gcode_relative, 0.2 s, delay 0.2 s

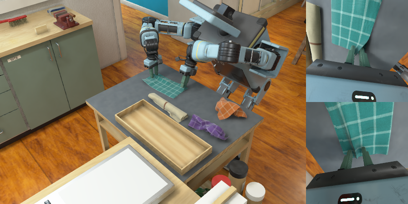R 436 -291 866, -1 0 -100, 100 8 -1, 29. L 396 -71 874, 40 0 -92, -91 -8 -40, 14. Base. Camera 1425 945 1890, -48 -62 -62, -76 65 -6

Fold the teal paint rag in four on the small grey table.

T1 G91 G1 X-1.8 Y0.0 Z2.1 A0.0 B0.0 C0.0 S36.0
T2 G91 G1 X-6.3 Y0.2 Z4.0
